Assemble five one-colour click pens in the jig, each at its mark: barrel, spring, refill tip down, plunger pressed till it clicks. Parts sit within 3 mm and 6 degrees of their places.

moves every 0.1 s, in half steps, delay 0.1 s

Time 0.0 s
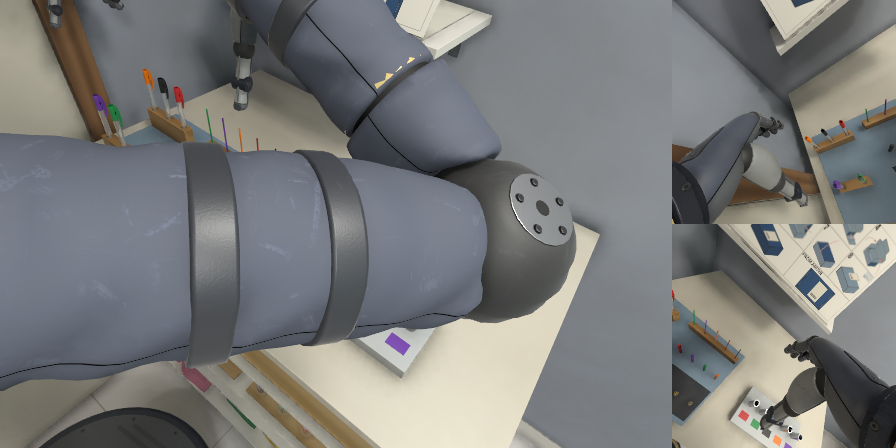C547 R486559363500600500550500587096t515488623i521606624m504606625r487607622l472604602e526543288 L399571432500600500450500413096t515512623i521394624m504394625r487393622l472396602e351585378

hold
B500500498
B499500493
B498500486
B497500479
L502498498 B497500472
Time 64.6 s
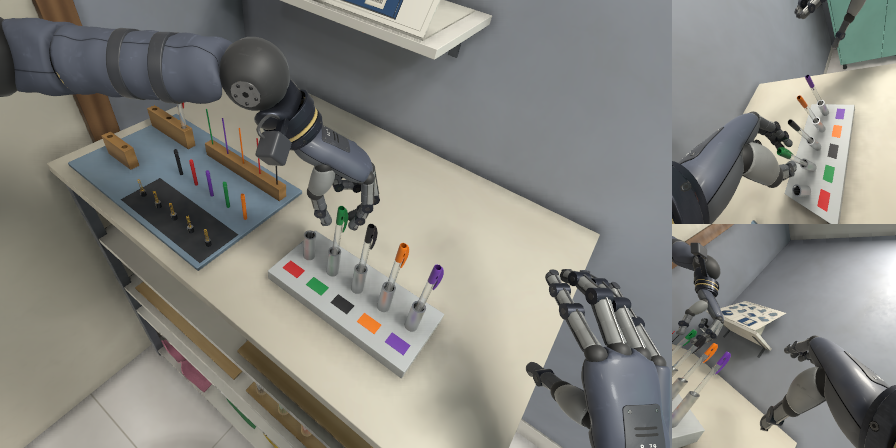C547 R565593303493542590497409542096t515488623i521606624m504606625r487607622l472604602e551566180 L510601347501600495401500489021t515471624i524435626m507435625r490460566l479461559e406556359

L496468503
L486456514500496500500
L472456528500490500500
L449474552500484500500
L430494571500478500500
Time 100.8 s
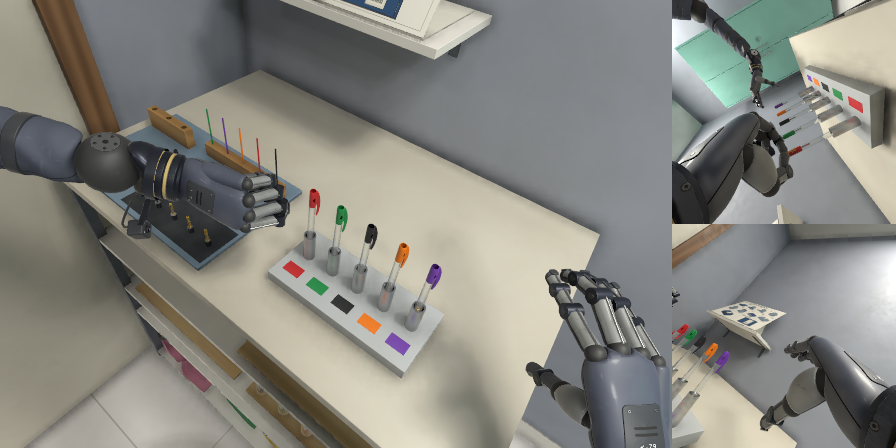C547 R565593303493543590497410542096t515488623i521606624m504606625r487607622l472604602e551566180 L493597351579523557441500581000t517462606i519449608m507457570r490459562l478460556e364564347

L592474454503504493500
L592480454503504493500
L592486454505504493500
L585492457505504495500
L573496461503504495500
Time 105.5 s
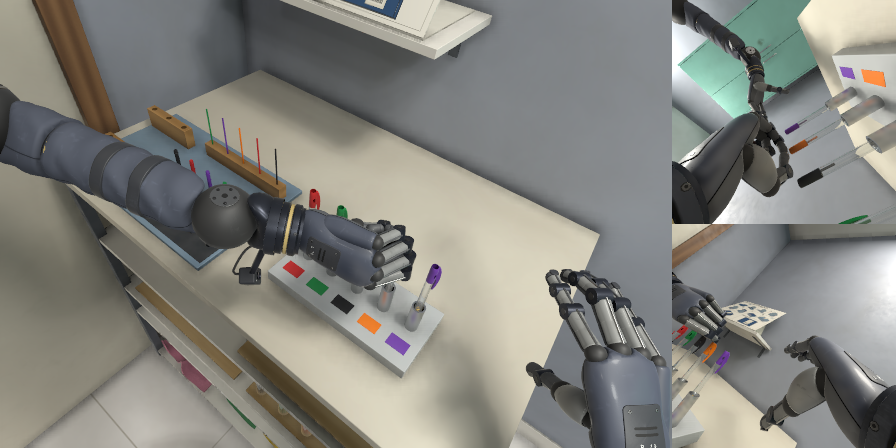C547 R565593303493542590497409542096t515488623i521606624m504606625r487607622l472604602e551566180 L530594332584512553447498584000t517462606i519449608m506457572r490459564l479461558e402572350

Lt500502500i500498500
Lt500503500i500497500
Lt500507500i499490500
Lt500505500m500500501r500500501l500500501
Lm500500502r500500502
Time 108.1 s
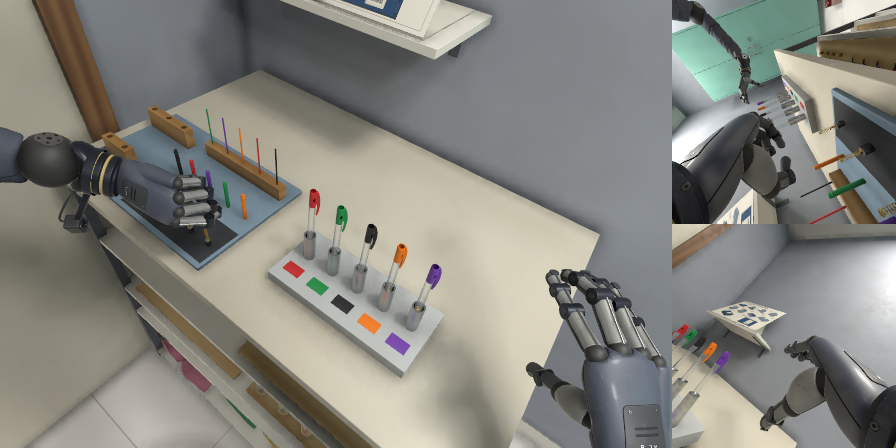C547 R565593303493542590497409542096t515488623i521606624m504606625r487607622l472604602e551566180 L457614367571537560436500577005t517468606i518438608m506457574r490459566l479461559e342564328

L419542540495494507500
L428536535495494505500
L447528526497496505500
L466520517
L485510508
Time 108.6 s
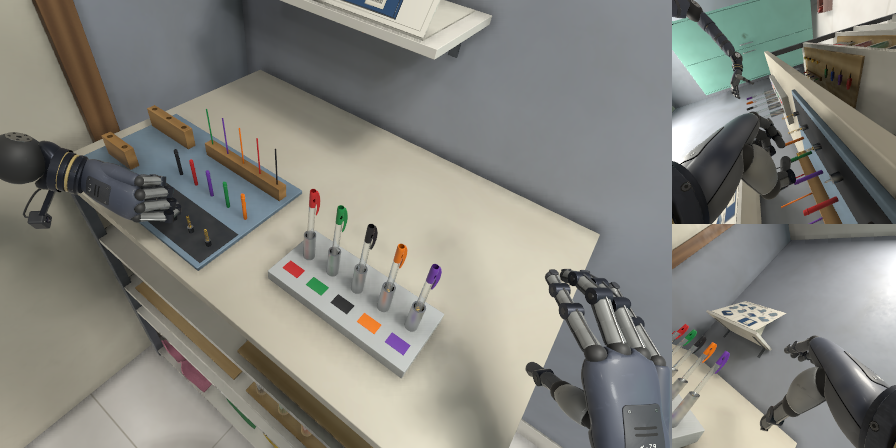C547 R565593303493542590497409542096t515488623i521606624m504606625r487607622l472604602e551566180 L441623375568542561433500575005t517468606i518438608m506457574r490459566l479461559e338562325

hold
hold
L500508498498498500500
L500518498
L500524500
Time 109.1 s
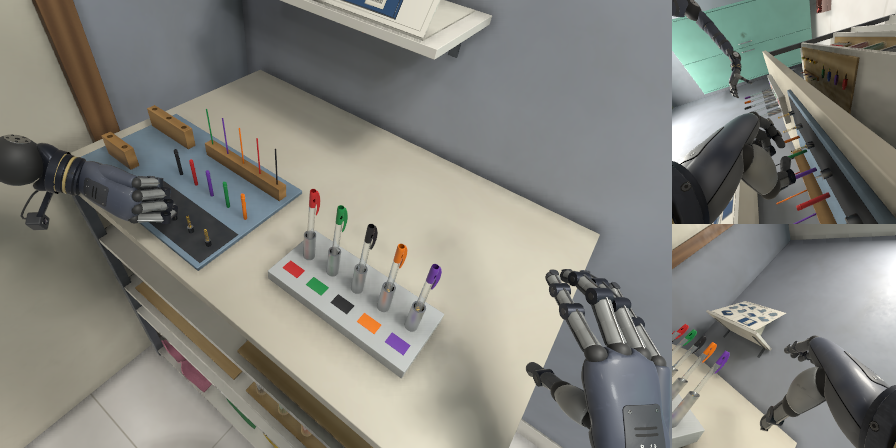C547 R565593303493542590497409542096t515488623i521606624m504606625r487607622l472604602e551566180 L440626375567542561433500574005t517468606i518438608m506457574r490459566l479461559e338564324

L500522500
L500512500
hold
hold
Lt500496500i500505500
Lt500495500
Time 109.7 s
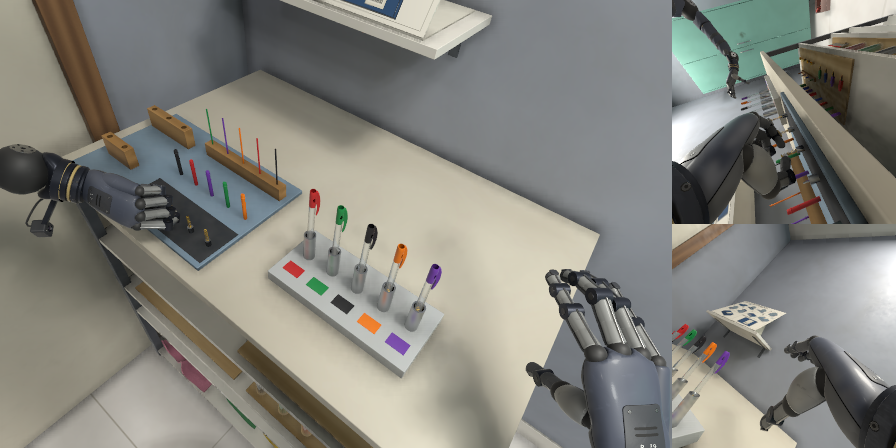C547 R565593303493542590497409542096t515488623i521606624m504606625r487607622l472604602e551566180 L440629376567542561433500574005t517468607i518439608m506457574r490459566l479461559e339566323

Li501506500
Li501506500
Lt500499500i501506499
Lt500499500
Lt500497500
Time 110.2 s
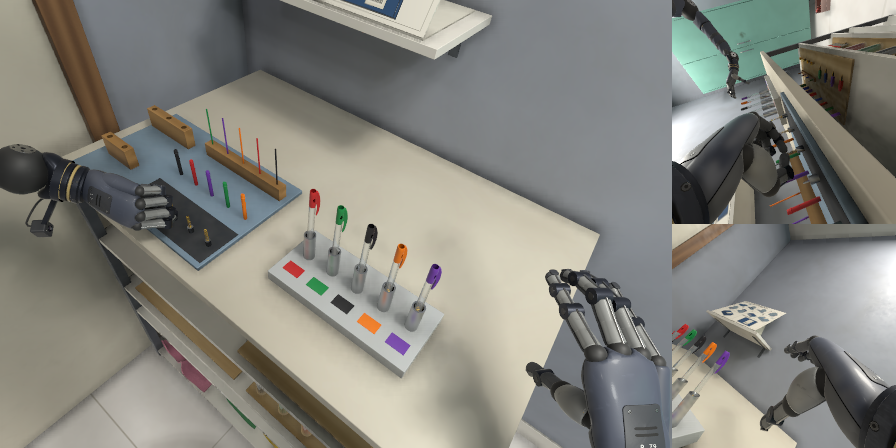C547 R565593303493542590497409542096t515488623i521606624m504606625r487607622l472604602e551566180 L440629376567542561433500574000t517463607i519448608m506457574r490459566l479461559e339566323

L500494500t500500499i500502499
L500488500t500499498i500503498m500499498r500500498l500500498
L500480500m500500497r500500497
L500476500t500498499l500500498
L500482500m500500498r500500498l501499498
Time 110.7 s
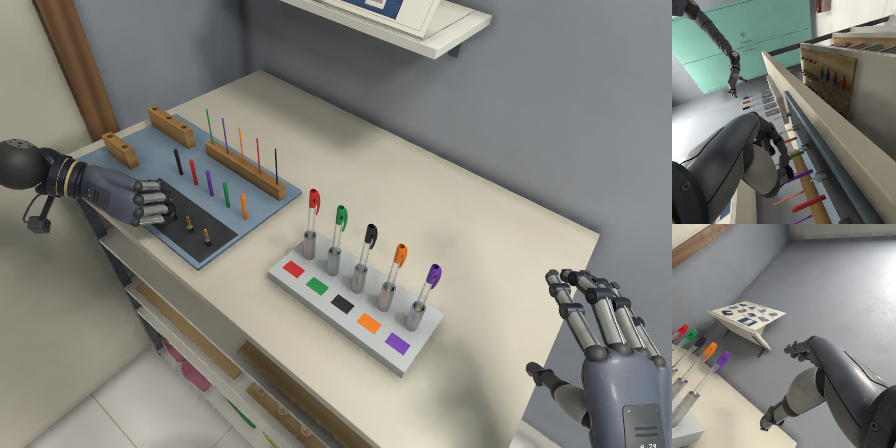C547 R565593303493542590497409542096t515488623i521606624m504606625r487607622l472604602e551566180 L440626376567542561433500574000t517463606i519450607m506457571r490459564l478461557e338564324

Li500502500
hold
Lm500500499
L502498500r500499499
L508484497
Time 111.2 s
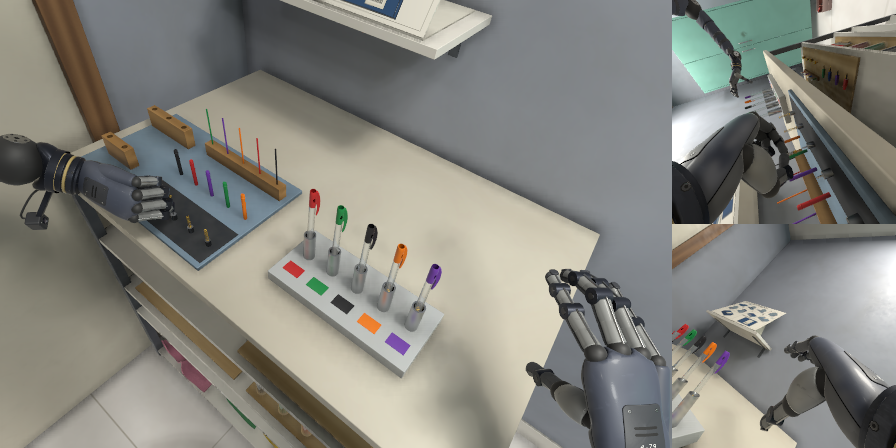C547 R565593303493542590497409542096t515488623i521606624m504606625r487607622l472604602e551566180 L440624376567542561433500574000t517463606i519450608m506457569r490459562l479460556e337562324

L519468491502502500500
L546462481504504497500
L570462469505504493500
L586460463505504491500
L589460461505506491500
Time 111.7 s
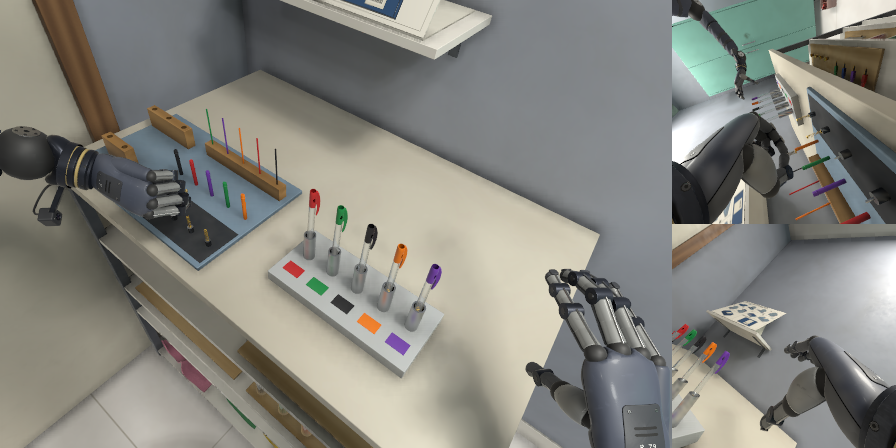C547 R565593303493543590497409542096t515488623i521606624m504606625r487607622l472604602e551566180 L451616371570539561434500575000t517463606i519450608m506457569r491459562l479460556e339561327

L589460461507506491500
L589460461507506491500
L591460460507506493500
L591460460507508493500
L589460461505508491500
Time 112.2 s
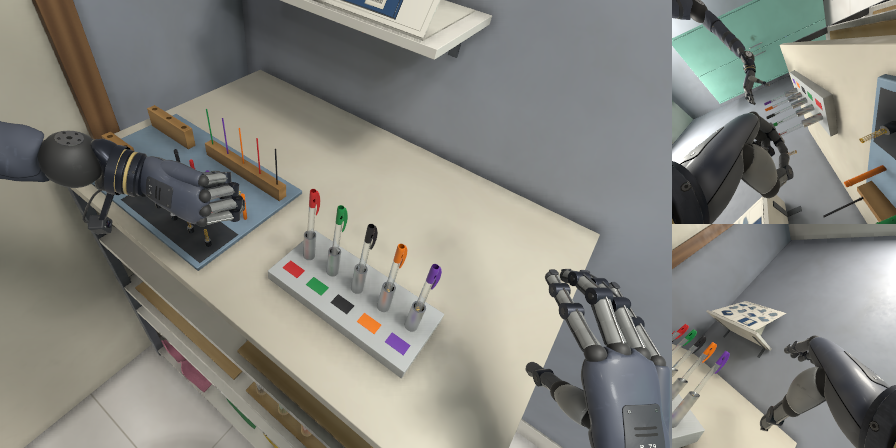C547 R565593303493543590497409542096t515488623i521606624m504606625r487607622l472604602e551566180 L478603359576529558439500579000t517463606i519450608m506457569r491459562l479460556e353566338

L589460461505506491500
L589460461507506491500
L591460460507506493500
L591464460507506493500
L591470462507508491500
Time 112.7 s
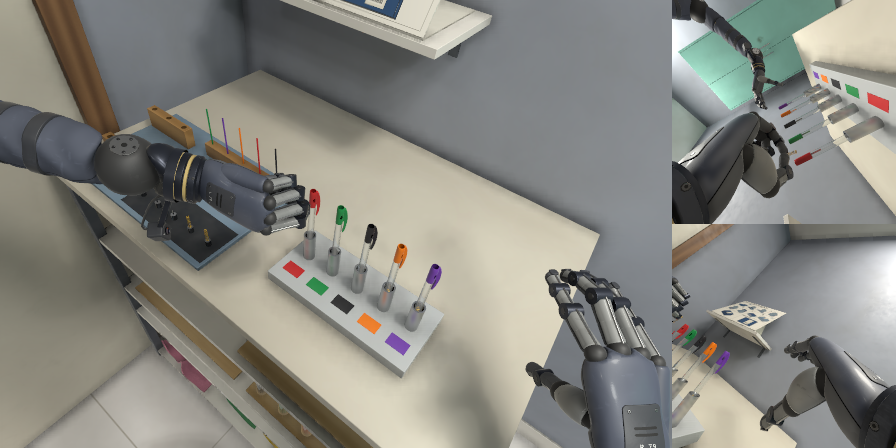C547 R565593303493543590497409542096t515488623i521606624m504606625r487607622l472604602e551566180 L500594349580520556443500582000t517463606i519450608m506457569r491459562l479460556e369565349

L586482463505508491500
L576490467503504493500
L555494476503502495500
L536498483
L517500491502502498500
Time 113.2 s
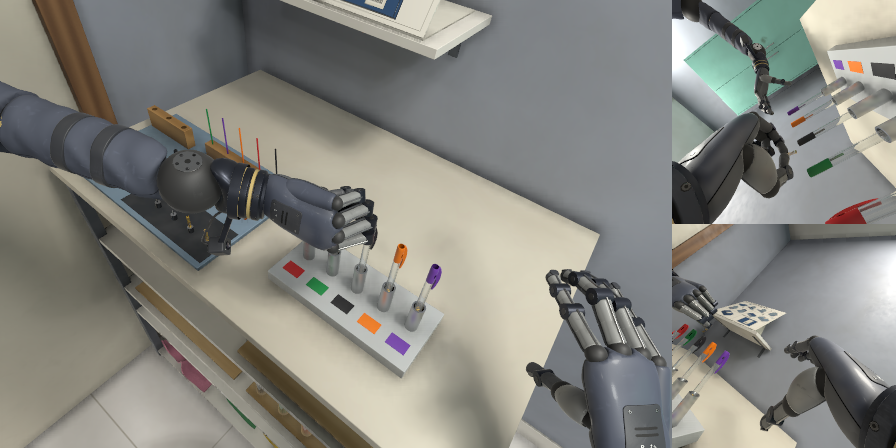C547 R565593303493543590497409542096t515488623i521606624m504606625r487607622l472604602e551566180 L520590341584513553446500584000t517463606i519450608m506457569r491459562l479460556e390567353

hold
hold
hold
L500500498497500496500
L500500500495500493500
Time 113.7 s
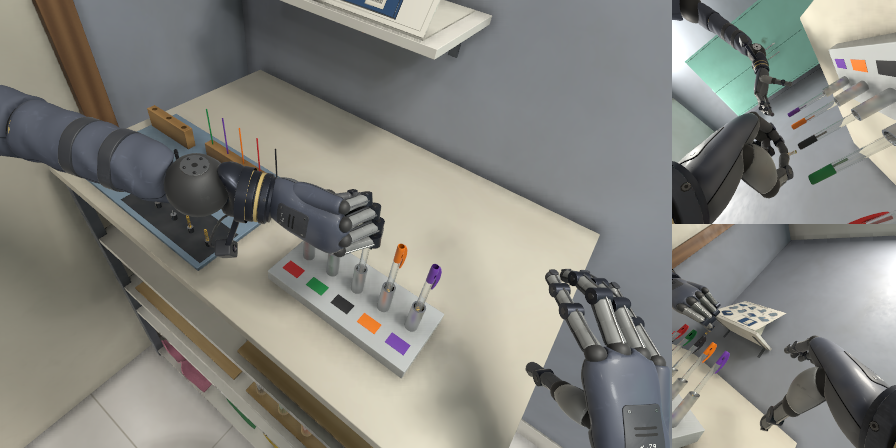C547 R565593303493542590497409542096t515488623i521606624m504606625r487607622l472604602e551566180 L521590340584512553447500585000t517463606i519450608m506457569r491459562l479460556e392568352

L500502498494500489500
L500502500494500489500
L498502500494500489500
L498502500494500489500
L500504498492500489500
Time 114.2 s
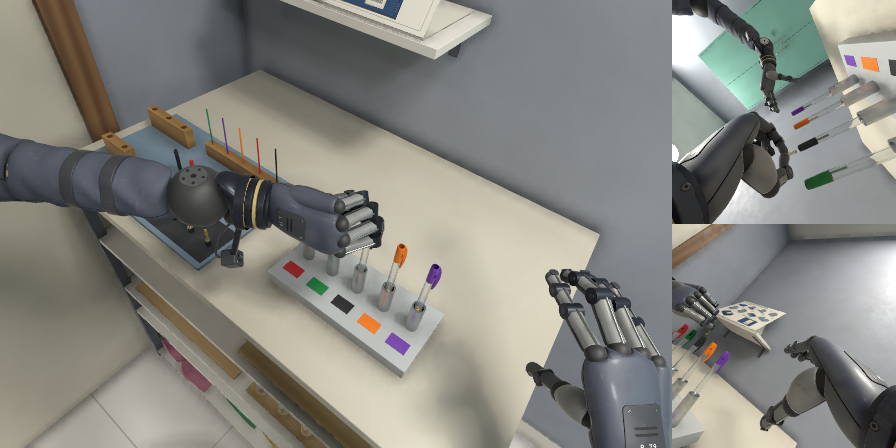C547 R565593303493543590497409542096t515488623i521606624m504606625r487607622l472604602e551566180 L521590340585506552448511585000t517463606i519450608m506457569r491459562l479460556e388584339

L500502500492500489500
L498502500494500489500e503548437
L498502500497498490500
L498508500497498494500
L500512500
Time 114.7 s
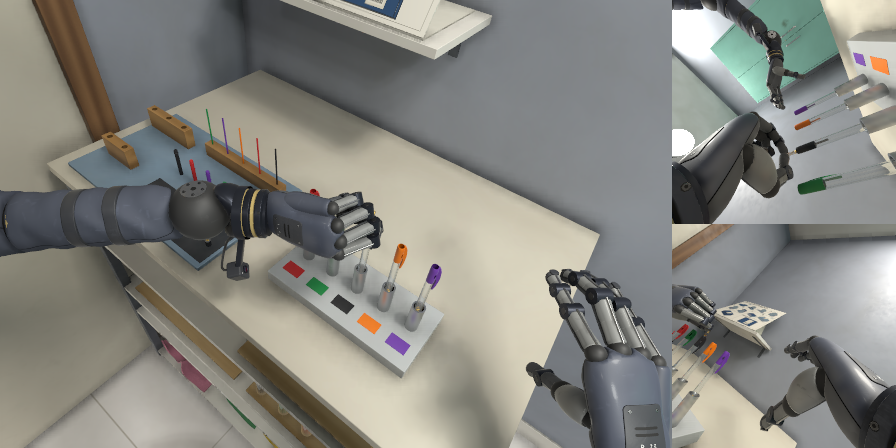C547 R565593303493542590497409542096t515488623i521606624m504606625r487607622l472604602e551566180 L521591340585502552449520584000t517463606i519450608m506457569r491459562l479460556e389595326

L498514498
L496512499
L496506499
hold
Lt501498499i500502498
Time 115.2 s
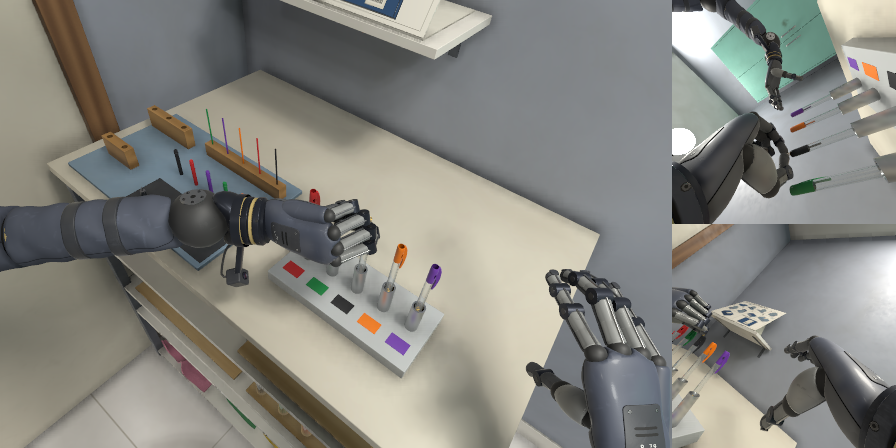C547 R565593303493542590497409542096t515488623i521606624m504606625r487607622l472604602e551566180 L520593339585502552449520584000t517463606i519450608m506457569r491459562l479460556e389596323

hold
hold
Lt501498500i500502499
Li500501499m500500501r499501501
Ll500501501
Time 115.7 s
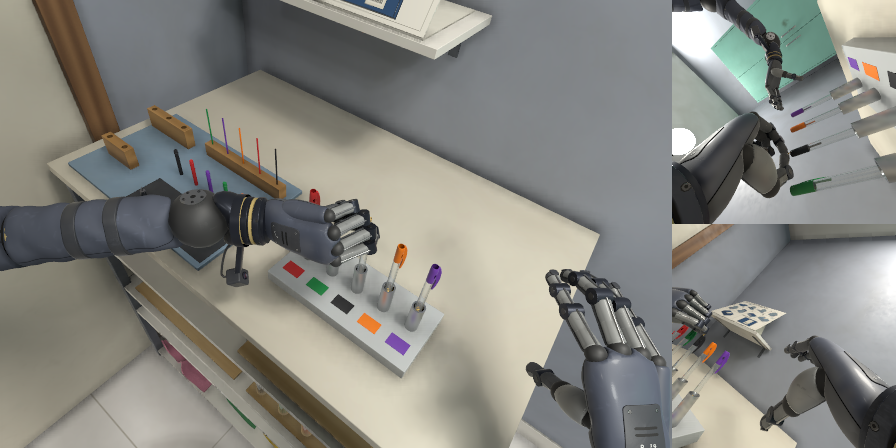C547 R565593303493542590497409542096t515488623i521606624m504606625r487607622l472604602e551566180 L520593339585502552449520584000t517463606i519450607m506457569r490459562l479460556e389596323

hold
Lt500499499m500500501r500500501
Ll500500501
Li500501500m500500501
Lm500500501r500500501
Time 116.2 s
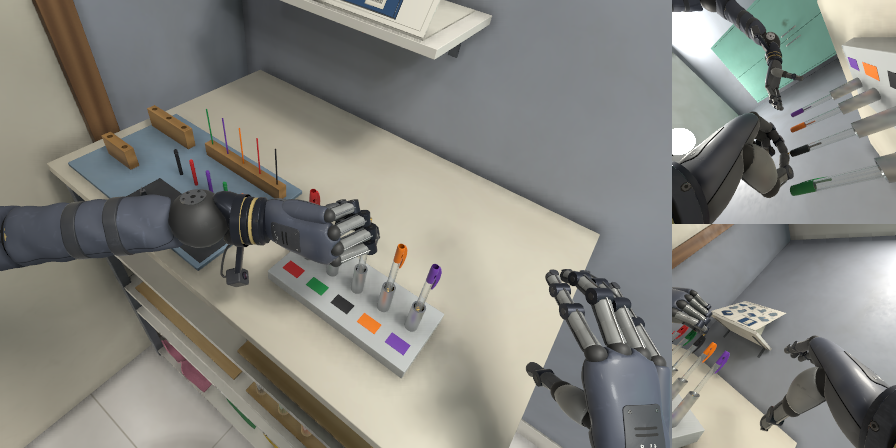C547 R565593303493542590497409542096t515488623i521606624m504606625r487607622l472604602e551566180 L520593339585502552449520584000t517463606i519450607m506457571r490460563l478461557e389596323

hold
hold
hold
L500500500
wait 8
Lt500501500i500501500
Lt500502500i500498500
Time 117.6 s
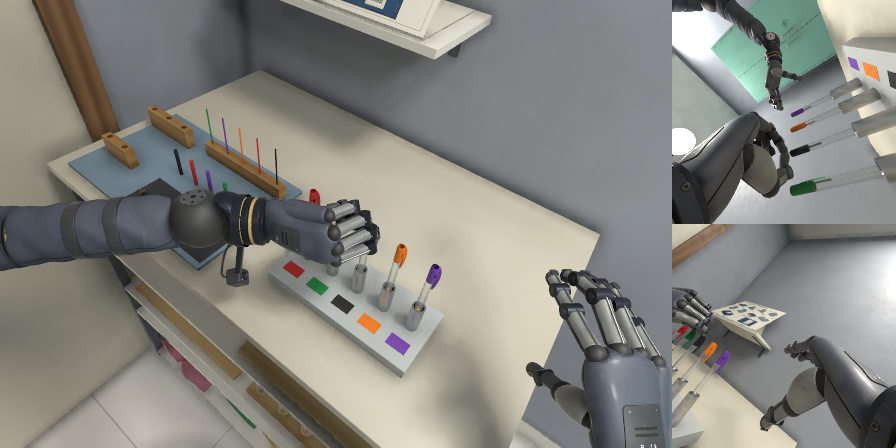C547 R565593303493542590497409542096t515488623i521606624m504606625r487607622l472604602e551566180 L520593339585502552449520584000t517463606i519450608m506457571r490460564l478461558e389596323

Lt500503500i500497500
Lt500507500i499490500m500500501
Lt500505500i498490500m500500502r500500501l500500501
Lt500501500i499493500r500500502
Lm500500502l500500501
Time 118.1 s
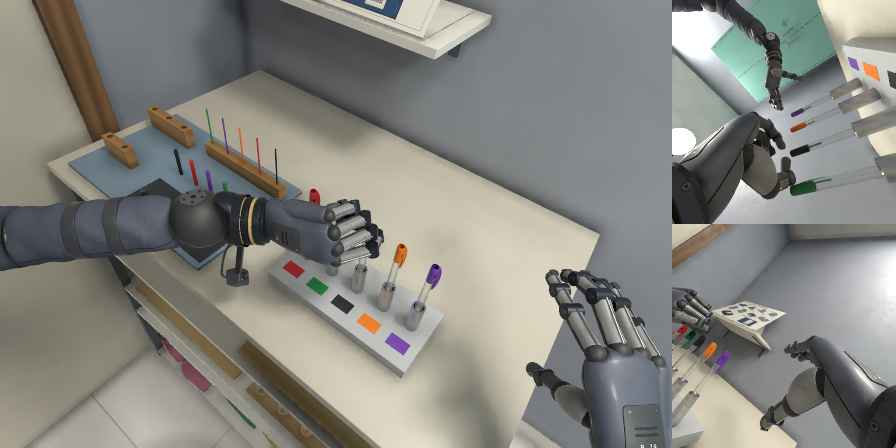C547 R565593303493542590497409542096t515488623i521606624m504606625r487607622l472604602e551566180 L520593339585502552449520584006t517469606i518440608m506457573r490460564l478461558e389596323

Ll501500501
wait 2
L498488500
L492476503
L468478513499498506500
L441490523497498510500
